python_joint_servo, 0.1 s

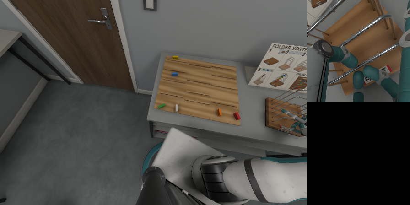R joints 52 36 105 73 40 60, 556 -384 101, 69 11 -72, -71 -11 -69, 14, tips 0 -16 132, 100 -32 140, 9 11 133, -9 12 133, -97 -32 141. Torso joints 641. Base. Camera -5 214 765, 37 21 -90, 49 -87 0
arm.servo_j([0.905, 0.622, 1.838, 1.268, 0.690, 1.050])
arm.gripper.move(0.014)
arm.move_thumb(0.000, -0.016, 0.132)
arm.move_index(0.100, -0.032, 0.140)
arm.move_middle(0.009, 0.011, 0.133)
arm.move_ring(-0.009, 0.012, 0.133)
arm.move_little(-0.097, -0.032, 0.141)
torso.move(0.641)
base.move(0.000, 0.000, 0.000)

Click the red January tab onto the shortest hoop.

arm.servo_j([0.905, 0.622, 1.838, 1.267, 0.691, 1.051])
arm.gripper.move(0.018)
arm.move_thumb(0.000, -0.018, 0.132)
arm.move_index(0.107, -0.035, 0.134)
arm.move_middle(0.010, 0.014, 0.133)
arm.move_ring(-0.010, 0.014, 0.133)
arm.move_little(-0.109, -0.035, 0.133)
